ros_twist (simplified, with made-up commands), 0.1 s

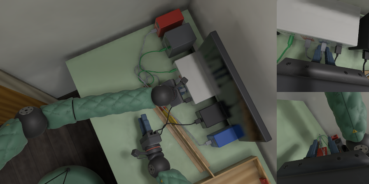R 683 -190 925, 71 67 -19, 35 -11 93, 34. L 877 -293 848, 41 -35 -84, -65 -76 0, 15. Base. Camera 597 -188 2133, 15 5 -99, 42 -91 2

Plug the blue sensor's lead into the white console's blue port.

right_twist: {linear: {x: -0.004, y: 0.002, z: 0.003}, angular: {x: 0.00, y: 0.00, z: 0.00}}
right_gripper: {position: 0.034}
left_twist: {linear: {x: 0.018, y: -0.020, z: 0.002}, angular: {x: 0.00, y: 0.00, z: 0.00}}
left_gripper: {position: 0.000}
cmd_vel: {linear: {x: 0.000, y: 0.000}, angular: {z: 0.00}}
